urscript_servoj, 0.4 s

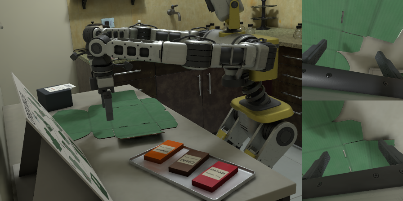R joints 99 18 -90 57 -82 96 -137, 568 -120 85, -1 4 -100, -6 -100 -4, 110. L joints 101 22 -93 51 -81 96 -154, 586 186 85, -1 -4 -100, 5 100 -4, 110. Torso joints 301. Base. Camera 732 1276 447, -25 -92 -30, -96 28 -7
servoj([1.7356, 0.3099, -1.5629, 0.9876, -1.4333, 1.6823, -2.3881]) # right
rq_move(0) # right
servoj([1.7579, 0.3874, -1.6269, 0.8939, -1.4050, 1.6772, -2.6817]) # left
rq_move(0) # left
set_torso([0.301])
set_base([0.000, 0.000, 0.0000])

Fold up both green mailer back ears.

servoj([1.6362, 0.2310, -1.5939, 0.8865, -1.4836, 1.5778, -2.4222]) # right
servoj([1.6548, 0.3167, -1.6466, 0.8205, -1.4440, 1.5710, -2.6937]) # left
set_base([0.000, 0.000, 0.0002])
